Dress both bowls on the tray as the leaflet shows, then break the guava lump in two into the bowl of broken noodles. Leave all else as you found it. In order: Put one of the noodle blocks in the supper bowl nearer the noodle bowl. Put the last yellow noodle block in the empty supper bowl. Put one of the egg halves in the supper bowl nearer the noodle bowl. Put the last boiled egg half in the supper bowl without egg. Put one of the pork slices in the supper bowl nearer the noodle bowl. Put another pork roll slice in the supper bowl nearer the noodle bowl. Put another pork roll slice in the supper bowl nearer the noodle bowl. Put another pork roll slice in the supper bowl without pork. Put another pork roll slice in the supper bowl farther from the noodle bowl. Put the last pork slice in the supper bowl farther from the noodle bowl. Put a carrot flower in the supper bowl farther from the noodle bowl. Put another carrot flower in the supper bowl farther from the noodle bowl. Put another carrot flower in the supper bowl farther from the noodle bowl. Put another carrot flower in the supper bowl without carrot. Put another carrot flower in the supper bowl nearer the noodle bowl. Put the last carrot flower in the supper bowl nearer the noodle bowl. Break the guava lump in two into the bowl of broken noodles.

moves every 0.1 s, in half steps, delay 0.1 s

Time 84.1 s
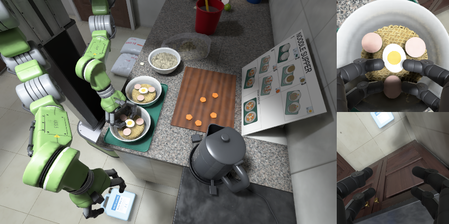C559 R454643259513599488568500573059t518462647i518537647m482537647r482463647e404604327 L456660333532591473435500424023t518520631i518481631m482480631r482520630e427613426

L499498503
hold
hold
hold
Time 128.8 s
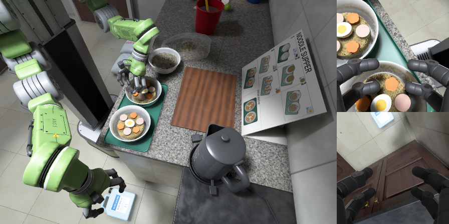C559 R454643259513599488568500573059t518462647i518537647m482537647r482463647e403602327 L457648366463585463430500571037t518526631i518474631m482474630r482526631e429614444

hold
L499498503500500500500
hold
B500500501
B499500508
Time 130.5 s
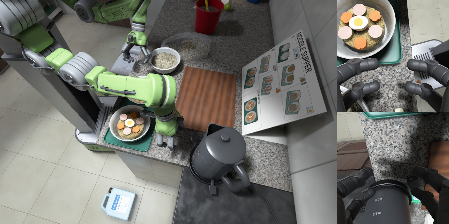C559 R506643310516599495529500596059t518462647i518537647m482537647r482463647e429602347 L460648407485586451404500529037t518526631i518474631m482474630r482526631e402614463

B497500517
hold
hold
hold
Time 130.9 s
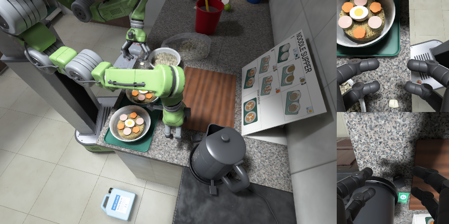C559 R509643316517599496524500597059t518462647i518537647m482537647r482463647e432602351 L460648411487586450403500525037t518526631i518474631m482474630r482526631e397614465

hold
hold
L499496516t500499500i500501500
L499494527500498500500t500496499i500504499m500504499r500496499
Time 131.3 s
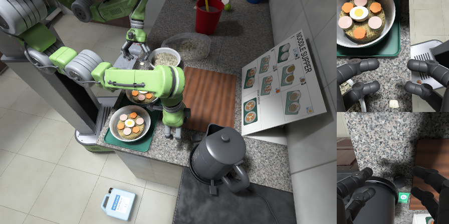C559 R509643316517599496524500597059t518462647i518537647m482537647r482463647e432602351 L460648411487586450403500525037t518526631i518474631m482474630r482526631e397614465

L499496534503490501500t500498500i500502500m500502500r500499500
L499496537506482498500t500498499i500503499m500503499r500497499
L498498536511474498500t500501500i500499500m500500501r500501500
L496498529512468499500i500499500
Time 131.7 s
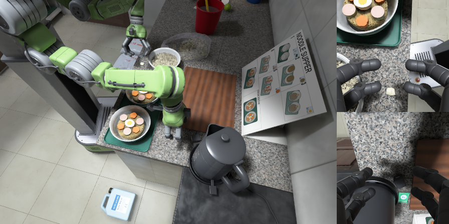C559 R509643316517599496524500597059t518462647i518537647m482537647r482463647e432602351 L460647418492587452401500516031t518524630i518476630m482476630r482524630e394613466

L494502523512464499500r500501501
L495504521512464499500
L494506519513464501500
L494506516514464503500
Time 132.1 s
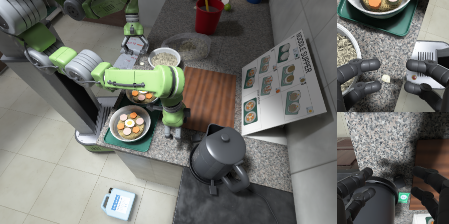C559 R509643316517599496524500597059t518462647i518537647m482537647r482463647e432602351 L460648423504591459400500491033t518525630i518475630m482476631r482525631e387614468

L494508516514464503500
L493508515512466504500
L495510513512464504500
L493510512512464504500
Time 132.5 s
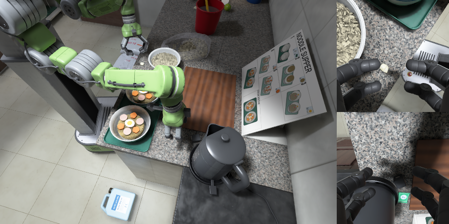C559 R509643316517599496524500597059t518462647i518537647m482537647r482463647e432602351 L459650426511595470406499466033t518525630i518475630m482476631r482525631e384613470

L493512512511464505500
L494512509511466505500
L495514506512466507500
L495514506510464508500
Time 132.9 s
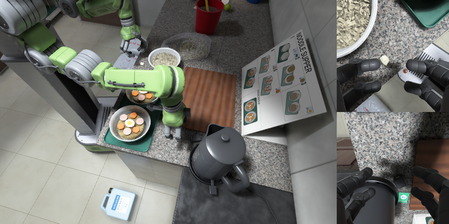C559 R509643316517599496524500597059t518462647i518537647m482537647r482463647e432602351 L459652428514597481418500443033t518525630i518475630m482476631r482525631e382612471

L495514506508464509500
L495514506508464509500
L493514505508464509500
L495514503508464509500
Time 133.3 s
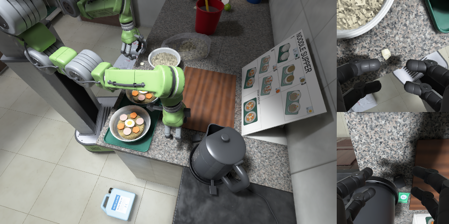C559 R509643316517599496524500597059t518462647i518537647m482537647r482463647e432602351 L458656430511599491436500423033t518525630i518475630m482476631r482525631e384611471

L497516502507466510500
L497516502505466511500
L497520502504468509500
L497524502504470509500
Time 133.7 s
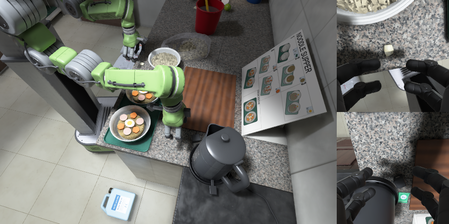C559 R509643316517599496524500597059t518462647i518537647m482537647r482463647e432602351 L457659430505600498458500409033t518525630i518475630m482476631r482525631e388611469

L497528502503478508500
L498532504501486504500
L498528504
L497520502
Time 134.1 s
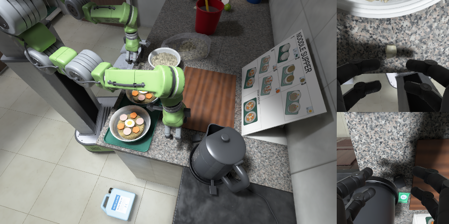C559 R509643316517599496524500597059t518462647i518537647m482537647r482463647e432602351 L457666431500600500471500404033t518525630i518475630m482476631r482525631e390612468

L498508501
hold
hold
Rt500503500i500497500m500497500r500503500 L501512502500498500500t500497500i500503500m500503499r500497499
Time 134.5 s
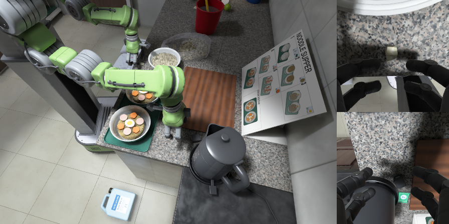C559 R509643316517599496524500597059t518462647i518537647m482537647r482463647e432602351 L457667431500600500471500404033t518525630i518475630m482476631r482525631e390613468

Rt500509500i500491500m500491500r500509500 L504524502500496500500t500491500i500508500m500509499r500491499
Rt500502500i500497500m500497500r500503500 L505524504t500488500i500512500m500512500r500488500
Rt500507499i500490498m500490498r500510498 L504518502t500490500i500511500m500511500r500489500
Rt500504500i500497500m500497500r500503500 Lt500494500i500505500m500505500r500495500
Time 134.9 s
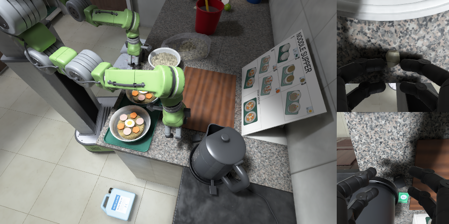C559 R509643316517599496524500597049t518467647i518532647m482532647r482468647e432602351 L458672431500600500472500404016t519515630i518484631m482484631r482516631e390615468

Rt500504499i500496499m500496499r500504499 L498504501t500505500i500501499m500501499r500499499
Rt500508498i500489498m500489498r500511498 Lt500503498i500506496m500503497r500497497
Rt500501500i500498500m500498500r500502500 Lt500499497i500510494m500508495r500492495
Rt500506500i500492499m500492499r500508499 Lt500495496i500511494m500510494r500490494
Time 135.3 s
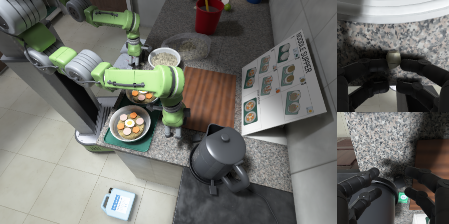C559 R509643316517599496524500597033t518475645i518524645m482524645r482476645e432602351 L458672431500600500472500404014t518517630i518487629m482489629r482512629e390615467

Rt500498501i500504501m500504501r500496501 L498496501i500509496m500507496r500493496
Ri500504501m500504501r500496501 L497488499t500494499i500508498m500504500r500496500
L498478501t500497501i500505499m500500502r500500502
L501462502499504498500
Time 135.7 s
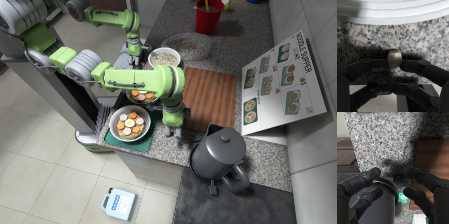C559 R509643316517599496524500597035t518474646i518525646m482525646r482475646e432602351 L458671431500600500472500404012t518516629i518488630m482494627r482507627e390615467

L506450501498510497500i500506497
L506452501494518495500
L507460503492526491500i500505498
L511464505489530488500t500498499m500499500r500501500
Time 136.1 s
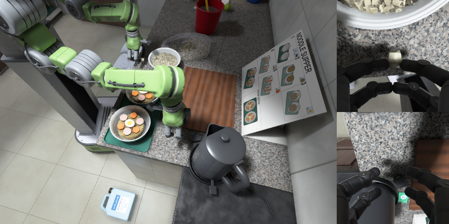C559 R509643316517599496524500597037t518474646i518527646m482527646r482473646e432602351 L459662431503600496463498407012t519516630i518488630m482493628r482507628e390612468

L512468504489534488500i500504498
L514472503488536489500i500505497
L514474503488534489500t500497499m500501500r500499500
L516476501488534486500t500496498i500506496m500502499r500498499
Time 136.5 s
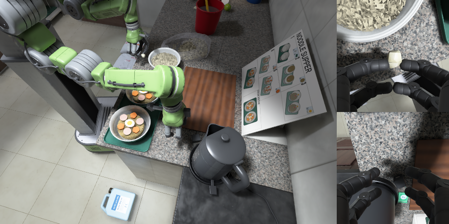C559 R509643316517599496524500597037t518474646i518527646m482527646r482473646e432602351 L463656431510599486441494419012t519516630i518488630m482492628r482508628e388613468

R499498503 L518478502488534486500i500507496m500503499r500497499
R502500511499502498500 L520480501489534488500i500508496
R509502523495502496500 L522480500488534489500t500495497m500503498r500497498
R516506538493504493500 L522482500488536489500r500497498
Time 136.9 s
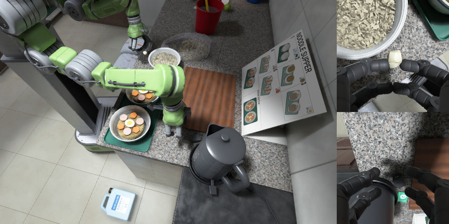C559 R510643317517598495525500597037t518474646i518527646m482527646r482473646e432602351 L467651430514596475423495437012t519516630i518488630m482494628r482507628e388614468

R521508551490506490500 L523484501488536486500t500493497i500510495m500505498r500495498
R524508571490510485500 L524486500488534486500t500494498
R525508587488510479500e471528546 L525486497487534487500
R522506599490510475500 L525488497487534487500t500495499m500504499r500496499
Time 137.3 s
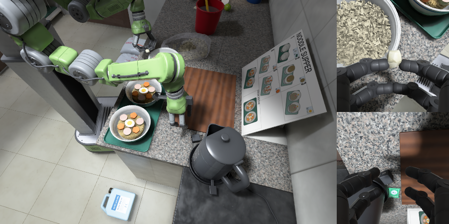C559 R515645329525596487531505595037t518474646i518527646m482527646r482473646e430607357 L472648430514592463409498459011t519515630i518488631m482494628r482506628e391615467

R516502605492510471500 L525490497488534486500i500510495m500503499r500497499
R507500606497510468500 L527492496489534488500t500496499i500509496m500502499r500498499
R502500605502508467500 L528492495489534488500i500508496m500501499
R492498602506506467500 L528494495488534486500t500497499i500507497r500499500
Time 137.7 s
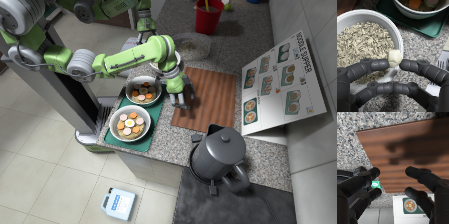C559 R519645350543588480538502592037t518474646i518527646m482527646r482473646e421615366 L478646429511587452402503483012t519516631i518488631m482494629r482507629e398616466

R484496601509504467500 L528496495488534486500i500506497m500500501r500500501
R477494598513502467500 L529496492487534487500t500498499
R473492596516500467500 L529496492487534487500i500505497m500499500r500501500
R466490591520500469500 L529500492488534486500
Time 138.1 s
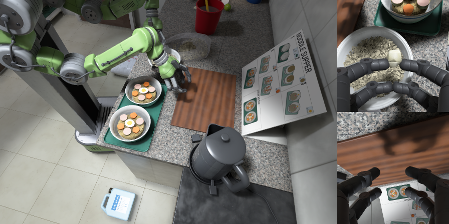C559 R517644372562577484540486591037t518473646i518527646m482527646r482473646e408622370 L484645427505582442401512507012t519516631i518488631m482493630r482507630e406616466

R459488586521498471500e432514489 L529500492488534486500t500498499i500504498m500499500r500501500
R456488581524496471500 L530500491489534488500
R454486578525494473500 L529502492489534488500t500497499i500505498m500501500r500499500
R448484572527494476500 L526502492489530488500i500506497m500502499r500499499
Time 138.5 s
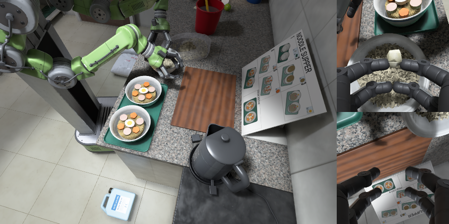C559 R509641390577564496534465587038t518473646i518527646m482527646r482473646e394626369 L491645425497576436407522531012t519516631i518488631m482492630r482508630e416616467

R444482567530492477500 L523502491490526490500t500496498
R442480564531490479500 L519502492492520491500
R440478558531490481500 L515502494495516493500t500497498
R445480550529490485500 L512502497497510495500
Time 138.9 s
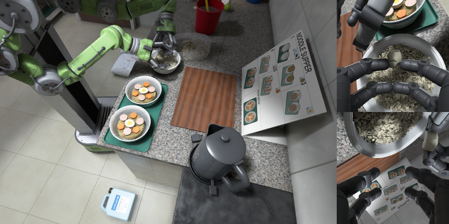C559 R498637405586550512522443579038t518473646i518527646m482527646r482473646e381629362 L495646423490572432416530545012t519516631i518488631m482493629r482508629e425614467

R452482540526490489500 L509502496498506497500
R465486527519492492500
R475490517513494494500 L500500500r500499500
R487494509
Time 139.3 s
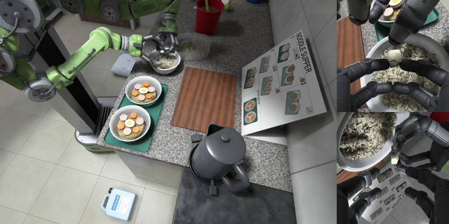C559 R489633412588540524513429570038t518473646i518527646m482527646r482473646e374629354 L497646423488572431418532548012t519516631i518488631m482493629r482508629e429614467

L498498501
R498498501500500500500
hold
R501502502t500502500i500498500m500498500r500502500
R516512509t500504500i500495500m500495500r500505500
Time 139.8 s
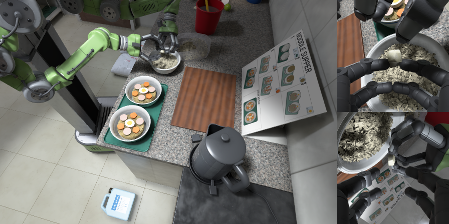C559 R488633413588539526512428568038t518473646i518527646m482527646r482473646e373629353 L497646423488572431418532548012t519516631i518488631m482493629r482507629e429614467

R530522516
R531522517t500504500i500495500m500495500r500505500
R521514513t500504500i500495500m500495500r500505500
R506506505t500504500i500495500m500495500r500505500
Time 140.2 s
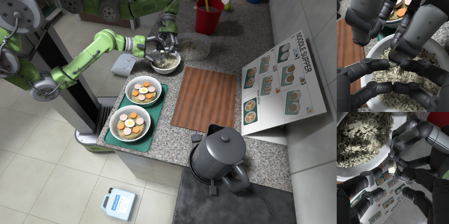C559 R493636416588539526512428568029t518478646i518522646m482522646r482478646e377631356 L497646423488572431418532548012t519516631i518488631m482493629r482507629e429614467

Rt500504500i500495500m500495500r500505500
Rt500504500i500495500m500495500r500505500
R498498501t500504500i500495500m500495500r500505500
Rt500504500i500495500m500495500r500505500
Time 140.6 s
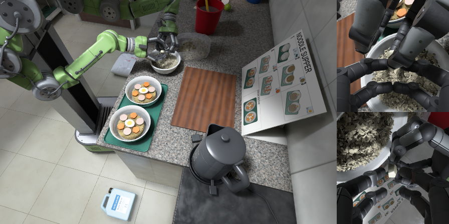C559 R494637416588539526512428568018t518483646i518517646m482517646r482483646e378631357 L497646423488572431418532548012t519516631i518488631m482493629r482507629e429614467

Rt500504500i500495500m500495500r500505500
Rt500504500i500496500m500496500r500504500
Rt500504498i500492497m500493497r500507497
Rt500513493i500479489m500481490r500519490
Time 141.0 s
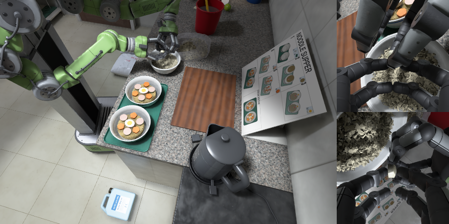C559 R494637417588539526512428568011t518486647i518513647m482511647r482489647e378631357 L497646423488572431418532548012t519516631i518488631m482493629r482507629e429614467

Rt500521489i500468481m500472483r500528483
Ri500470483m500477486r500524486
Rt500521489i500468481m500475484r500525484
Rt500516492i500476487m500482490r500518490
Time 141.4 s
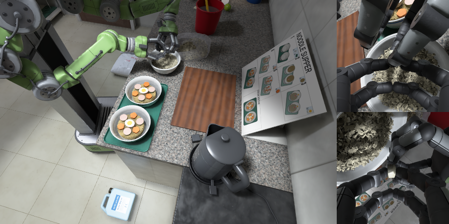C559 R494637417588539526512428568007t518488645i518511646m482505643r482495643e378631357 L497646423488572431418532548012t519516631i518488631m482493629r482507629e429614467

Rt500509496i500485493m500491496r500509496
R496500498t500508497i500486494m500492497r500508497
Rm500492496r500508496
hold
Rt500512495i500482492m500488494r500512494
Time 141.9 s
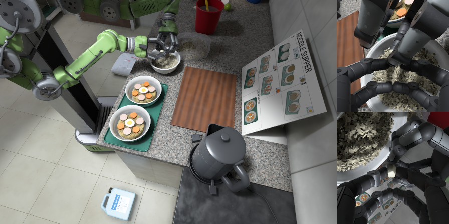C559 R494637416588539526512428568009t518487646i518511646m482506644r482494644e378631357 L497646423488572431418532548012t519516631i518488631m482493629r482507629e429614467

Rt500509496i500486494m500492496r500508496
Lt500497499
Lt500494498i500508495m500503498r500496498
Rt500511495i500483492m500489494r500511494 L499500498t500492496i500512493m500507496r500493496
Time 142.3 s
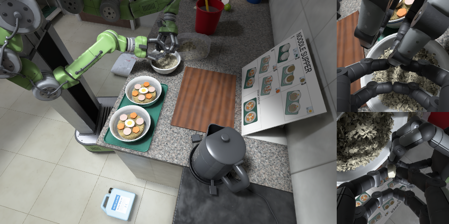C559 R494637416588539526512428568008t518487646i518512646m482506644r482494644e378631357 L497646423488572431418532548012t519517631i518488631m482493629r482507629e429614467

Rt500508496i500486494m500492496r500508496 Lt500491495i500513491m500508495r500492495
L498502497t500490496i500514492m500508496r500492496
L497504495t500491496
Rt500510496m500491496 L498506494
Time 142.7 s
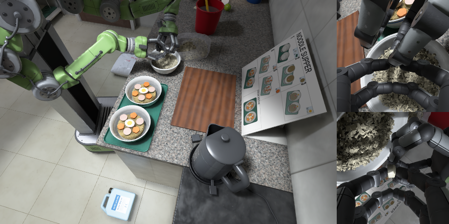C559 R494637416588539526512428568009t518487646i518511646m482506644r482494644e378631357 L497647422488572431418532548011t519516631i518489631m482494628r482506629e429614467

Rt500512495i500485493m500489495r500511495 L498504494t500492496i500513492r500493496
Rt500516494i500482491m500486493r500514493 Li500512493m500506497
R498498501t500511496i500487494m500491496r500509496 Lt500494498i500510494m500504498r500496498
Rt500513494i500483492m500488494r500512494
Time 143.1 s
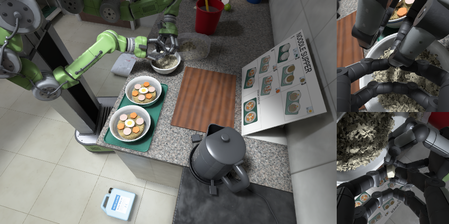C559 R494637416588539526512428569008t518486646i518510646m482506644r482494644e378631357 L497648422488572431418532548010t519515631i518489631m482494629r482506629e429615466

Rt500515493i500480490m500484492r500515492
R499498498498500504500 L498500501504500499500t500494497
R497498495495500511500t500514494i500481490m500486492r500514492 L502502506513500498500
R495500493494500519500t500511495i500485493m500490495r500510495 L507502510521500495500
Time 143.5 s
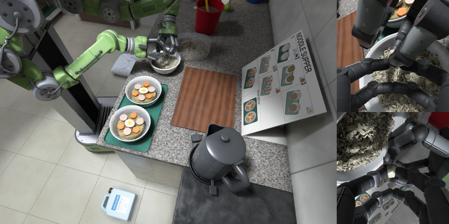C559 R494637416588541526513429569007t518487646i518510646m482505643r482494644e378631357 L497648422488572432418532548011t519515632i518489631m482494629r482506629e429614466

R495506493491500530500t500505498i500494497m500498499r500502499 L509502513530500494500
R497512495490500536500t500503499i500496498m500500501r500501500 L509500516537500494500t500495497
R498518497489500537500r500500501 L509498516539500493500r500497498
R498520497489500534500m500500499 L508498512534500493500
